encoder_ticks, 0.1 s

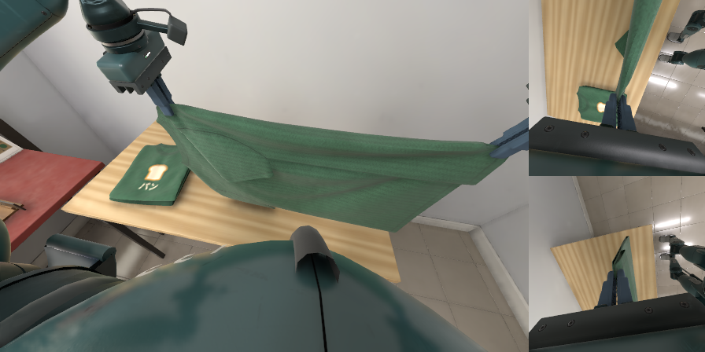R joints 135 70 -112 115 -76 94 -48, 407 -325 432, 21 0 -98, -98 -1 -21, 4. L joints 99 65 -70 115 97 -106 -38, 411 292 431, 20 -1 -98, -98 -2 -20, 4. Torso joints 504. Base. Head 12 50. Camera 105 16 627, 63 13 -77, 21 -98 0
3586,2845,775,3351,1181,3119,1505,4,3176,2790,1254,3357,3153,836,1615,4,504,0,0,2048,2185,2617

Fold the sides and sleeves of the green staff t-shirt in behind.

3617,2871,800,3389,1179,3140,1523,0,3200,2809,1278,3394,3167,826,1635,0,504,0,0,2048,2183,2615
